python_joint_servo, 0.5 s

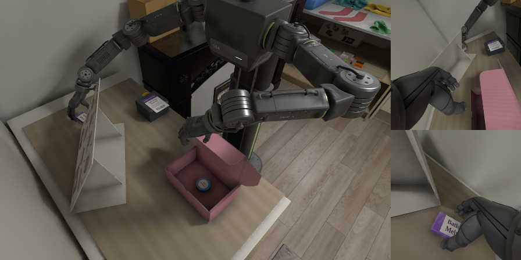R joints 64 43 -95 36 124 -29 -27, 639 -425 37, -1 14 -99, 100 3 0, 65, tips 13 1 105, 18 78 106, 3 78 105, -11 79 102, -23 79 90. L joints 98 62 -95 99 117 -60 -28, 509 213 306, -12 -7 -99, -49 87 -1, 35, tips 12 -15 104, 17 -63 106, 3 -64 106, -11 -64 102, -23 -65 92. Torso joints 773. Base. Camera 832 525 824, -48 -48 -73, -72 70 2
right.servo_j([1.125, 0.751, -1.650, 0.624, 2.165, -0.504, -0.474])
right.gripper.move(0.065)
right.move_thumb(0.013, 0.001, 0.105)
right.move_index(0.018, 0.078, 0.106)
right.move_middle(0.003, 0.078, 0.105)
right.move_ring(-0.011, 0.079, 0.102)
right.move_little(-0.023, 0.079, 0.090)
left.servo_j([1.707, 1.082, -1.667, 1.726, 2.048, -1.047, -0.483])
left.gripper.move(0.035)
left.move_thumb(0.012, -0.015, 0.104)
left.move_index(0.017, -0.063, 0.106)
left.move_middle(0.003, -0.064, 0.106)
left.move_ring(-0.011, -0.064, 0.102)
left.move_little(-0.023, -0.065, 0.092)
torso.move(0.773)
base.move(0.000, 0.000, 0.000)

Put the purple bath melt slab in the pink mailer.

right.servo_j([1.074, 0.702, -1.579, 0.527, 2.211, -0.524, -0.574])
right.gripper.move(0.059)
right.move_thumb(0.012, 0.006, 0.105)
right.move_index(0.018, 0.074, 0.106)
right.move_middle(0.003, 0.073, 0.105)
right.move_ring(-0.011, 0.074, 0.102)
right.move_little(-0.023, 0.074, 0.092)
left.gripper.move(0.036)
